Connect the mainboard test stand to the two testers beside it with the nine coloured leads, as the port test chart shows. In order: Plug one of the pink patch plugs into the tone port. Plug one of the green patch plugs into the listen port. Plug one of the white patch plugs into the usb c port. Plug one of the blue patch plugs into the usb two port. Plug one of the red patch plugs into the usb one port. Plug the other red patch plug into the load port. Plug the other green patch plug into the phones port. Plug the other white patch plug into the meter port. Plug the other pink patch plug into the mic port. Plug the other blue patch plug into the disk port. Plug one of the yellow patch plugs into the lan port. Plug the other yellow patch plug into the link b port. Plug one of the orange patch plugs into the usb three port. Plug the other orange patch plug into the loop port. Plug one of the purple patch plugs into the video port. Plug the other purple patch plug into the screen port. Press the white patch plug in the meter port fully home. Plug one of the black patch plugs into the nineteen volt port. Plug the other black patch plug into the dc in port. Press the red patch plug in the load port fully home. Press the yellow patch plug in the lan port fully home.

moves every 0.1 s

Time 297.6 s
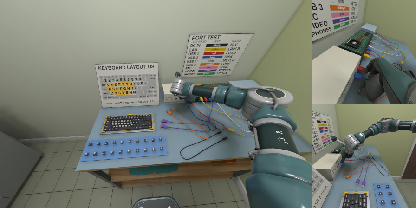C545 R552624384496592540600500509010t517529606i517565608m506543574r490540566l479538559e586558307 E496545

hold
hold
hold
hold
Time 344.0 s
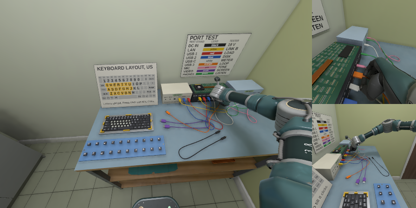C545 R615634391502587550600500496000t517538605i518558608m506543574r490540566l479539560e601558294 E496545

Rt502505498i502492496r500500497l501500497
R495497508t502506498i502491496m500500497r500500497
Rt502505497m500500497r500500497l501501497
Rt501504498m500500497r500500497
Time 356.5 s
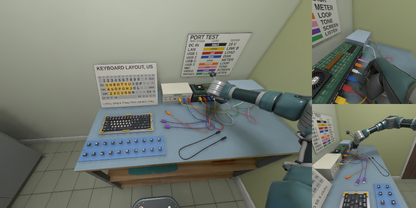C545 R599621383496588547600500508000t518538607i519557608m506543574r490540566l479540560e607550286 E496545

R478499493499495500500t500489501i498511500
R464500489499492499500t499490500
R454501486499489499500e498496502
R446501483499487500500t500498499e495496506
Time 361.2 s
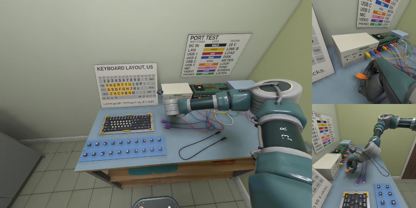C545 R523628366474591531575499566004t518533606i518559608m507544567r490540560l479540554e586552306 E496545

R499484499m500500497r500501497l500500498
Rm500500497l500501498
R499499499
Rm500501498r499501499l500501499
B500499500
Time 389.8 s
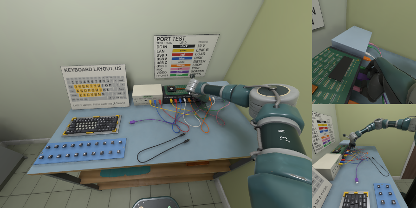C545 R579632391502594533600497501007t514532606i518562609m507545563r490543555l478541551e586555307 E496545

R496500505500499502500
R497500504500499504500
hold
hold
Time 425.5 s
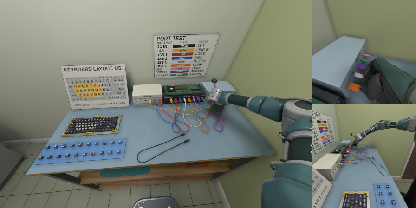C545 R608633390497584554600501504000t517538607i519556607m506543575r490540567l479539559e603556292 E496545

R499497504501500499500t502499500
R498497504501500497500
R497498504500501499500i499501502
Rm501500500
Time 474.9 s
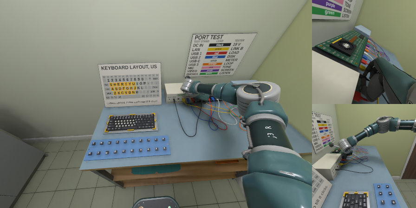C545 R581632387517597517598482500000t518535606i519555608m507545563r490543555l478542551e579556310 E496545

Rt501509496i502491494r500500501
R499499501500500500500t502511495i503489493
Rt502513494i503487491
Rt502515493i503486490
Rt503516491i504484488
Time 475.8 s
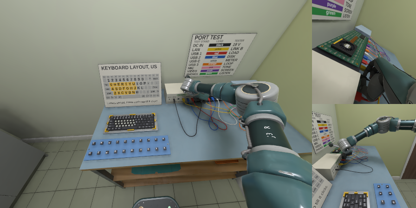C545 R580632388517597517599483501000t517536606i519555608m507545563r490543556l478542551e578556310 E496545

R498499503500503500500
R498499504500503500500
R497499505500503500500i504481485
R497499506500503500500
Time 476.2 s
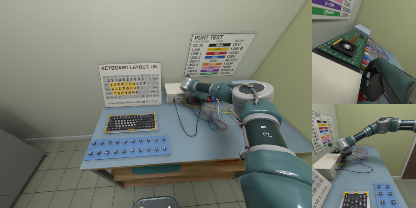C545 R580632389517597515599483497000t516536606i519556608m507545563r490543556l478542551e576557312 E496545

R497499506
R497499507501502500500
R497499507
R497499507
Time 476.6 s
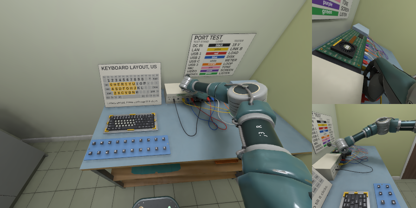C545 R580632391518597515598483494000t514536605i519556608m507545563r490543556l478542551e574558313 E496545

Rt506519488i504481485
hold
hold
R497500505
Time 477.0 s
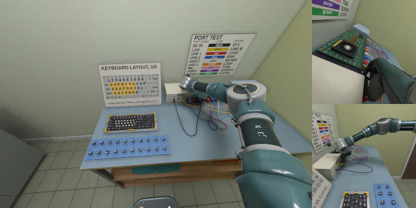C545 R580632391518597515598483494000t513537605i519556609m507545563r490543556l478542551e573558313 E496545

R497501506500500500500
hold
R497501506500500500500
R497501506
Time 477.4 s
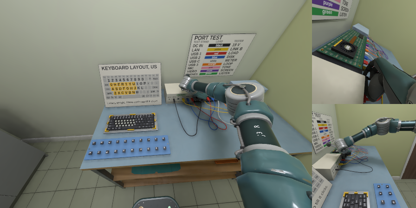C545 R580632391518597515598483493000t513537605i519556608m507545563r490543556l478542551e572559314 E496545

R497501506
hold
R497501506
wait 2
R496501506
hold
R495500506
hold
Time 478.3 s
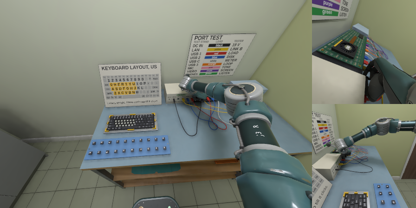C545 R580632392518597515598483492000t513538605i519557609m507545563r490543556l478542551e572559314 E496545

R495499506
hold
R496498506
R497498506
hold
R497499506
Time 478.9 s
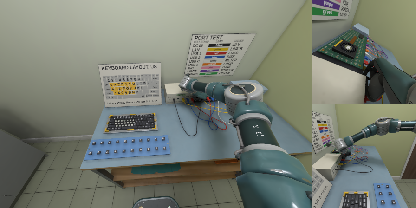C545 R580632392518597515598483493000t512538605i519557609m507545563r490543556l478542551e572559314 E496545

hold
hold
R496499506501499503500
R495499506501499505500
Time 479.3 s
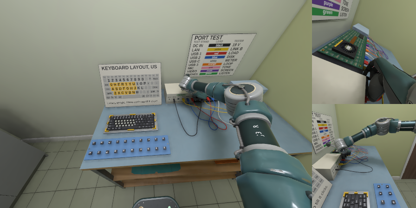C545 R580632392517597515598484492000t512538605i519557609m507545563r490543556l478542551e572559314 E496545

R494499506500499499500
R493500506500499493500
R494499506500499498500
R494499506501499506500
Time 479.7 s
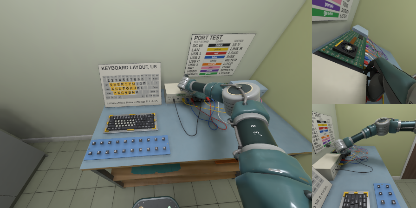C545 R579632392520597515598481492000t512538604i519558609m507545563r490543556l478542551e571559314 E496545

R495499506500499502500
R496500506500499494500
R496499506500499495500
R496499506501499502500
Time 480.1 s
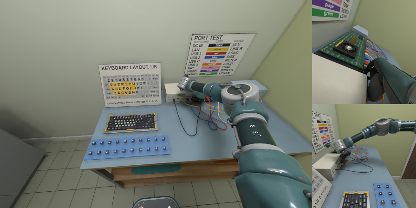C545 R580632392521597515598480492000t512538604i519558609m507545563r490543556l478542551e570560315 E496545

R497499506
hold
hold
R497499503500498500500
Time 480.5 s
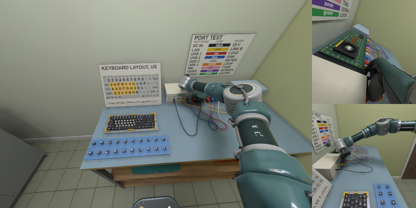C545 R580632392519597515598482492000t512538604i519558609m507545563r490543556l478542551e571559314 E496545

R498499501500496501500
R499499500500495501500
R499499498500496500500
hold
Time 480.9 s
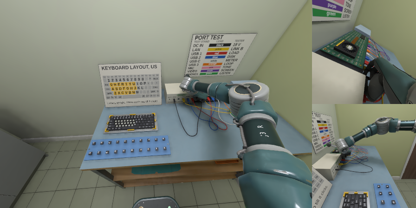C545 R580632391518597516598483497000t514538605i519557609m507545563r490543556l478542551e574558312 E496545

hold
hold
Rt503509495i502488493
Rt499500500i500499500
R498499500500499500500t499499500i499501500
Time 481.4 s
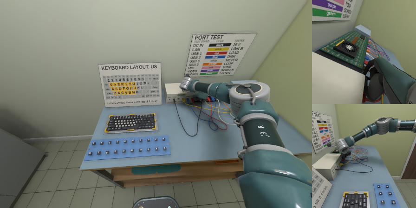C545 R580632391518597516598483497000t514537605i520557609m507545563r490543556l478542551e575557312 E496545

Rt500498500i499502500
Rt501498500i500502500
Rt501496501i500503500
Rt502493502i499506499m500499504r500498503l500499503
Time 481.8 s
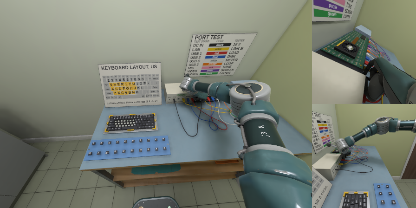C545 R580632391517597516598483498001t514536604i519560609m507545563r490543556l478542551e575557311 E496545

Rt504491503m500498507r500499503
Rt504491502i499502499m500498507r500498506l501498506
Rt504492502i499499500m500500506r500499504
R496500499t504493502m500501504r500500504l500500503
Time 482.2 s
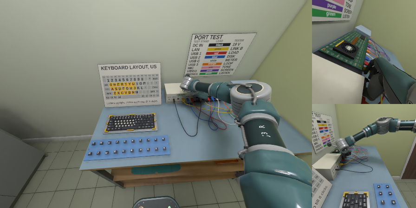C545 R580632391517597516599483498007t517531606i518564608m507543571r490541562l479539557e575557311 E496545

Rt503493501i500499500m499501503r500500502l500500502
R496496499r500500502l500500502
R496488498501500500500t502493502m500500501
R497483494505498502500t501493502r500500502
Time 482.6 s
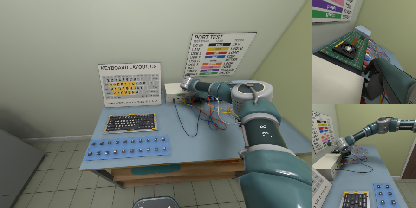C545 R580630390517597517599483498010t519529606i518563608m506543574r490541565l478539559e576556311 E496545

R499482486511496505500r500499501
R504485480515494508500t498504499r500499501
R504486478516494509500t498506498
R502488480515495509500t498506499
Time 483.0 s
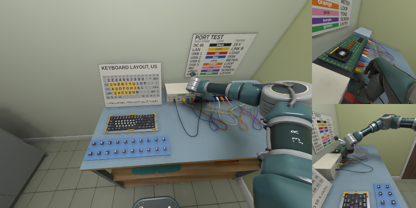C545 R580624385506593535600493503010t518528606i518563608m506543574r490540566l478539559e593550301 E496545

R500490484513496508500
R500493489509497505500
hold
R499499498
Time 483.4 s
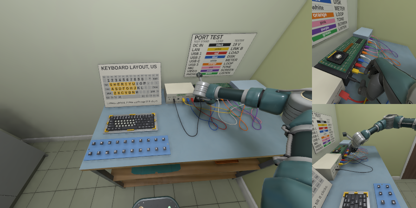C545 R580621381497588547600500507008t517531606i518563608m506543574r490540566l478539559e601550293 E496545

hold
hold
hold
R499506502500502500500t500502500i500497499
R498514505500503500500t500502499i501495498r500500499
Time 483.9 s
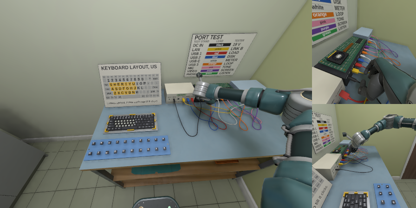C545 R580622381497588547600500506007t517531606i518563608m506543574r490540566l478539559e601550294 E496545

R497521507500503500500t500499500i500498500r499500500
R498521507500503500500t500501499i500497499r499500500
R499517505t501508497i501492497m500500498r500500498l501500498
R499513503500501500500t500501500i500499500m500500501r501500500l501500500
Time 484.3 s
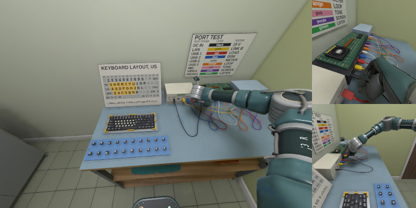C545 R580630384499588547600500502001t518535605i519557606m507543573r490540565l479539559e596554298 E496545

R499510501t500498502i499504502
R499508501
R500505500l500500501
hold
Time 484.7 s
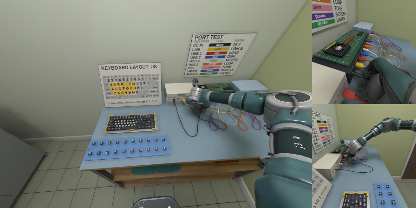C545 R580634385499588547600500502004t518533606i518561608m507543575r491540566l479539559e595556299 E496545

hold
Rt500503500i500497500
Rt500503499i500497499m500500499
Rt501509496i502492496m500500497r499500498l500500498
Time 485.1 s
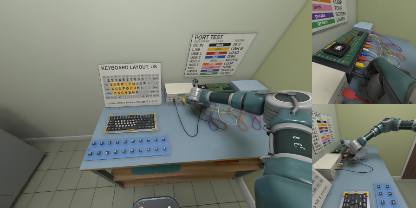C545 R580634385499588547600500502000t518535606i518558607m507543574r491540566l479539560e595556299 E496545

Rt500503500i500498500m499500500r499500500l500499500
Rt501504498i501495498m500500499r500500499l500500499
Rt501510494i502490494m500500497r500501498l500500498
Rt502513492i503487492r500500497l501500497
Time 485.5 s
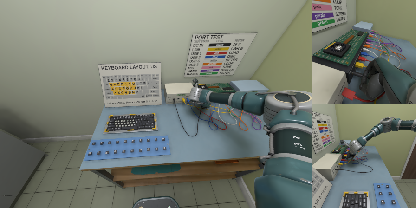C545 R580634385499588547600500502000t518540604i519554606m506543572r490540564l479539558e595556299 E496545

Rt501510495i502490495m500500497r500500497l501501497
Rt500506497i501494498m500500497r500500497
Rt500503499i501496500m500500497r500500497l500500498
Rt499502499i500497500m500500497r500500497l500500498
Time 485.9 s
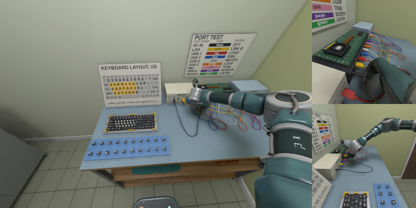C545 R580634385499588547600500502000t519541605i520552606m506543567r490540560l479540554e595556299 E496545

R499498500t499501500i500498500m500500497l500500498
R499498502t499501500i500499500m500501498r500501498l500501498
R499498503t499501500i500499500r500502499l500501499
R499498503500501500500t500501500i500499500m500501502r500501501l500500501
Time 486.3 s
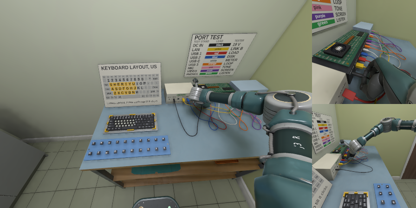C545 R580634386499588547600500502000t517539606i519553607m507544565r490541558l478541552e595556300 E496545

R499498503t501500500i500499500m500500503r500500503l501500502
R499499503500501500500t501500500m500500504l501499503
R499498504i500499500m500499504r500500503
R498498504500501500500r500500503l500499502
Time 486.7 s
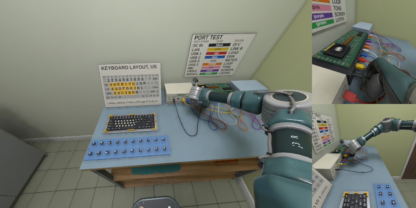C545 R581634386500589546600500501000t517539606i519554608m507544569r490541561l479540555e594556300 E496545

R498498504i500499500m500500502l500500502
R498499505501501500500t501500501m500500502r500499502l500500502
R498499505e495499505
R496499505501501500500m500500502
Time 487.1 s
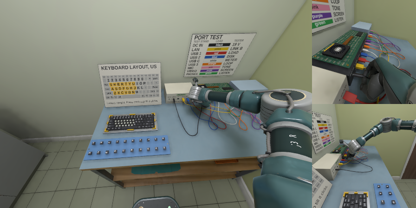C545 R581634387501588547600500499000t516539606i519554608m507543572r490540564l479539558e593556301 E496545

R496498506r500500501l500500501
R495497506500501501500
R496496507
R496496508
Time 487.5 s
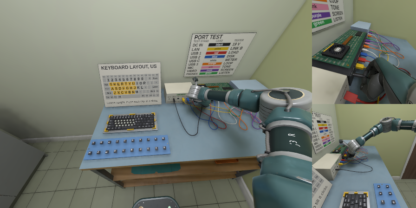C545 R580633387501589546600500497000t516539606i519555608m507543573r490540565l479539559e592555302 E496545

R497497508501500500500
R496498509
R496498509501500500500
hold
hold
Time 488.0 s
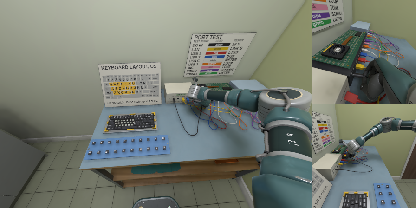C545 R580633388502588547600500496000t516540606i519555608m507543573r490540565l479539559e592556303 E496545

hold
hold
hold
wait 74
R495497508
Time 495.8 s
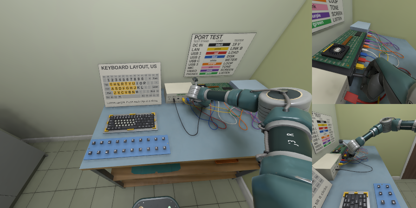C545 R581633388502588547600500496000t516540606i519555608m507543573r490540565l479539559e591556303 E496545

R495498507
R495498506
R495499505
hold
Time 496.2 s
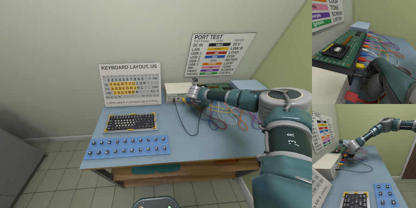C545 R580633387502588547600500496000t516540606i519555608m507543573r490540565l479539559e592556303 E496545

R496499504
hold
hold
R498498504
R498498505500500500500
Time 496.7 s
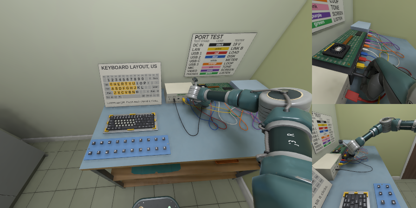C545 R580633387502588547600500496000t516539606i519555608m507543573r490540565l479539559e592556302 E496545

R497498505
R496499505
R496498506
hold
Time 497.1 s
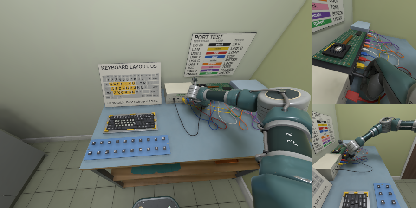C545 R580634388502589546600500496000t516539606i519555608m507543573r490540565l479539559e591556303 E496545

R497497506
R497497507
hold
R497498508
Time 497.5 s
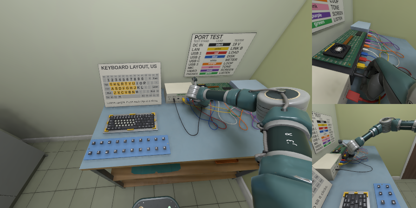C545 R580633388502589546600500496000t516539606i519555608m507543573r490540565l479539559e591556303 E496545

hold
hold
R498498504
R498498502t501498500i500501500
R498499500t501496500i500504500m500500501r500500501l500500501
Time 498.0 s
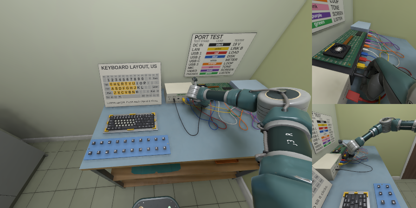C545 R580633388502588547600500496000t516539606i519555608m507543573r490540565l479539559e591556303 E496545

R499499498t501494501i499506500
hold
R500498497t500497500i499504500
R499492495
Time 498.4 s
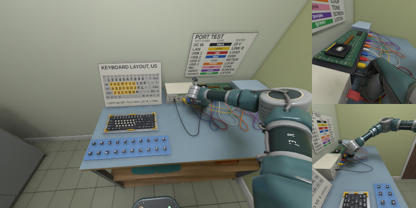C545 R580633387502588547600500496003t517534607i518560608m507543574r490540566l478539559e592555301 E496545

R499486494
R493482491500498500500
R487481488500496500500i500499500
R484483488500495500500
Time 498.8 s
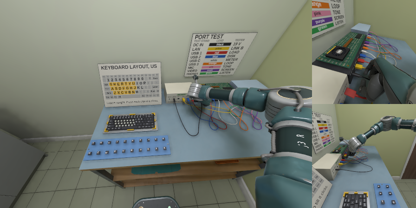C545 R577627384500588547600500499005t517533606i518562608m507543574r490540566l478539560e595552299 E496545

R485486490500495500500
R491493494
R496497497
hold
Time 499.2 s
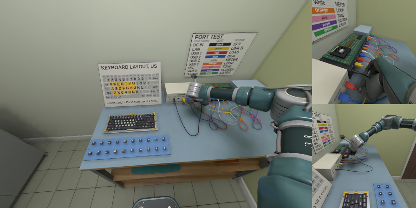C545 R574624381498588547600500503005t517532606i518562608m507543574r490540566l478539560e596550298 E496545

hold
hold
R493502501t500505500i500495500
R487506504500499501500
R484509505
